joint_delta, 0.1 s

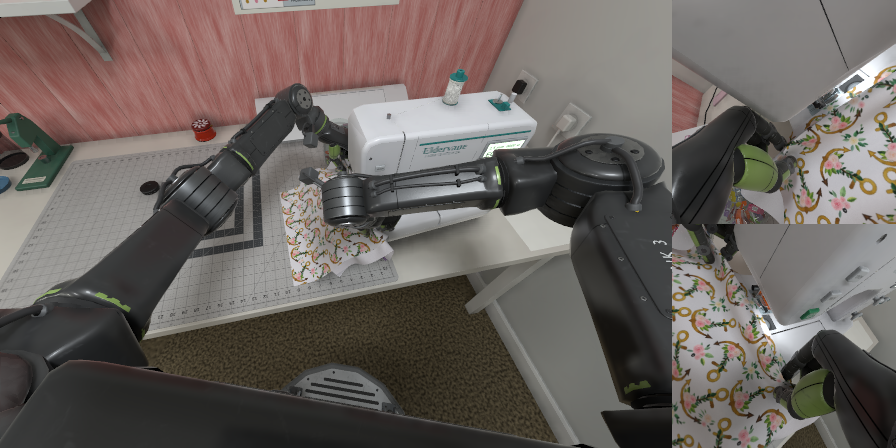R joints 89 9 -104 105 57 -102 132, 443 -11 103, 1 1 -100, 82 -57 1, 0, tips 13 39 123, 17 53 124, 7 45 62, -10 43 56, -22 42 51. L joints 67 11 -46 42 77 -71 -54, 645 69 99, 2 -4 -100, -34 94 -5, 0, tips 19 -45 122, 18 -59 124, 6 -45 62, -10 -43 56, -22 -42 51. Torso joints 371. Base. Head 8 53. Camera 97 11 580, 59 9 -80, 15 -99 0

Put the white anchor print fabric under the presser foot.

R501517498508495505493500t505523490i504480490m500499501r500500500l500499501 L507483499477497506496500t499483492i502519492m500501501r500500500l501501501 B500500500 E499500
